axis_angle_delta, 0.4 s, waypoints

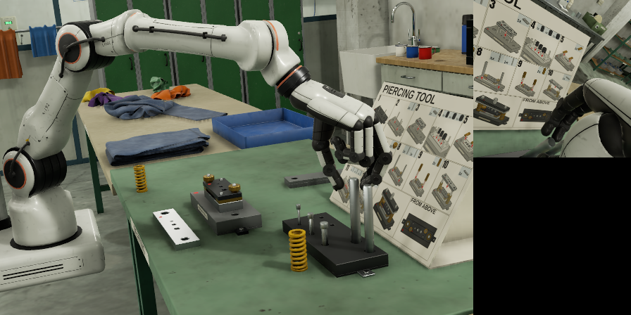R 618 -539 144, 4 -3 -100, 81 -58 5, 28, tips 22 41 177, 33 89 178, 9 91 178, -14 57 94, -30 55 85. Base. Camera 129 -1501 469, 27 93 -24, 95 -30 -9

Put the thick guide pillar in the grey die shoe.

position: 0.0 0.0 -0.6; gripper: 1.5; thumb: -0.1 0.7 0.0; index: 0.0 -0.8 0.0; middle: 0.0 -0.6 0.0; ring: 0.0 0.0 0.0; little: 0.0 0.0 0.0
base: 0.0 0.0 0.0
